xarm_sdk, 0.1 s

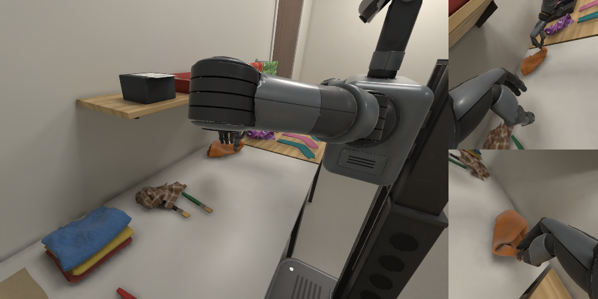R 611 -319 854, 16 12 -98, 77 60 20, 0, tips 15 38 124, 24 52 125, 6 52 125, -13 48 121. L 457 47 991, 0 0 -100, -76 65 0, 51, tips 17 -13 124, 27 -80 125, 6 -81 125, -16 -80 121. Base. Camera 113 689 1317, 46 -77 -43, -85 -52 2
right.set_servo_cartesian([611.1, -319.0, 853.5, 168.4, 0.2, 128.1])
right.set_gripper_position(0)
right.move_thumb(15.3, 37.6, 123.8)
right.move_index(23.9, 51.5, 125.3)
right.move_middle(5.6, 52.2, 125.0)
right.move_ring(-12.6, 47.6, 121.1)
left.set_servo_cartesian([457.2, 47.1, 991.4, 179.9, 0.1, -130.5])
left.set_gripper_position(449)
left.move_thumb(16.7, -13.2, 123.6)
left.move_index(26.6, -80.3, 124.8)
left.move_middle(5.6, -80.7, 124.6)
left.move_ring(-15.6, -80.5, 121.1)
base.move(0.0, 0.0, 0.0)

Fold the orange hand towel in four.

right.set_servo_cartesian([602.8, -305.7, 862.8, 167.4, 0.1, 126.5])
right.move_thumb(23.0, 80.0, 99.3)
right.move_index(21.9, 25.1, 111.4)
right.move_middle(5.6, 38.7, 117.3)
right.move_ring(-13.1, 47.5, 121.1)
left.set_servo_cartesian([457.0, 47.1, 991.4, 179.9, 0.1, -130.5])
left.move_thumb(16.6, -13.3, 123.6)
left.move_index(26.7, -80.6, 124.4)
left.move_middle(5.6, -80.8, 124.3)
left.move_ring(-15.9, -80.5, 121.1)
base.move(0.2, 0.0, 0.0)
